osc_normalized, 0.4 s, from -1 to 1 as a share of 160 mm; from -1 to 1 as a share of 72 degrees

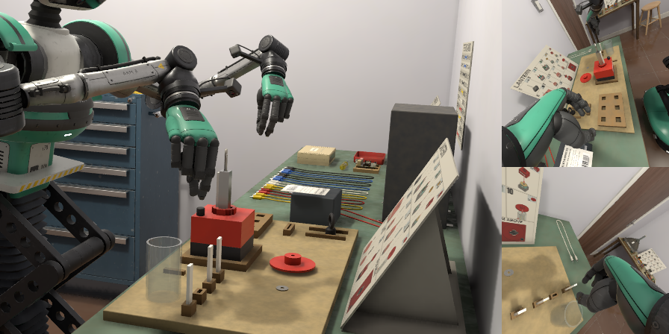R 487 -262 204, 0 -10 -99, 62 -78 8, 9, tips 15 30 124, 15 64 125, 7 43 75, -10 40 66, -22 39 60. L 466 283 236, -15 -8 -99, -46 89 -1, 32, tips 15 -23 124, 23 -70 126, 6 -71 126, -10 -40 66, -22 -40 60. Base. Camera 800 -1215 438, -23 95 -19, 97 24 4

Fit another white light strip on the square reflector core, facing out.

[0.042, -0.288, -0.247, 0.081, -0.080, -0.408, 0.81, 0.000, 0.000, 0.000, 0.000, 0.000, 0.000, 0.000, 0.000, 0.000, 0.000, 0.000, 0.000, 0.000, 0.000, 0.000, 0.000, 0.000, 0.000, 0.000, 0.000, 0.000, 0.33, 0.000, 0.000, 0.000, 0.000, 0.000, 0.000, 0.000, 0.000, 0.000, 0.000, 0.000, 0.000, 0.000, 0.000, 0.000, 0.000, 0.000, 0.000]
